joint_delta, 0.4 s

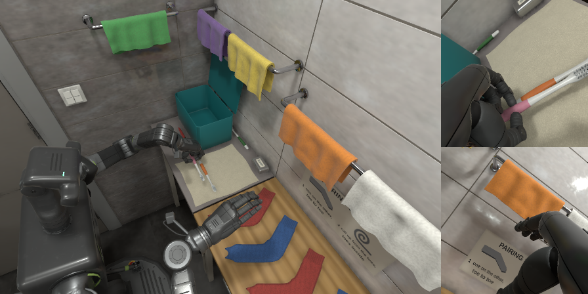R joints 89 60 -59 138 -163 70 -108, 532 -171 1092, 81 14 -57, 56 8 82, 96, tips 15 -12 123, 21 106 124, 4 106 125, -13 107 122, -28 104 102. L joints 63 42 -32 117 45 -103 42, 525 230 889, -1 0 -100, -100 0 1, 2, tips 18 -34 107, 19 -58 107, 7 -44 65, -10 -42 57, -22 -42 52. Torso joints 173. Base. Camera 310 -476 1755, 30 61 -73, 90 -44 0

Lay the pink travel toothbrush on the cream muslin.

R500500500501500500500500 L506440448477443505527499t501496499i501503498m500500500r500500500l500500500
